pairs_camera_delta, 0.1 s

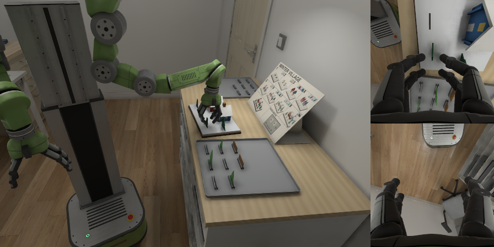R -446 151 672, -3 82 57, 89 -24 40, 126, tips 18 -74 147, 18 74 147, -18 74 147, -18 -74 147. L 116 -21 1072, -5 83 56, 98 -7 20, 28, tips 19 22 146, 18 -22 147, -18 -22 147, -18 22 146. Base. Camera 1524, 3 -82 -57

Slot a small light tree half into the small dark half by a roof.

R: position x=+0 y=+0 z=+0 | L: position x=+7 y=-12 z=-33 rotation rx=+0.0 ry=+1.0 rz=+0.3 grip=+1 thumb thumb_x=+0 thumb_y=+1 thumb_z=+0 index index_x=+0 index_y=+0 index_z=+0 middle middle_x=+0 middle_y=+0 middle_z=+0 ring ring_x=+0 ring_y=-1 ring_z=+0 | base forward=+0 left=+0 turn_left=+0.0
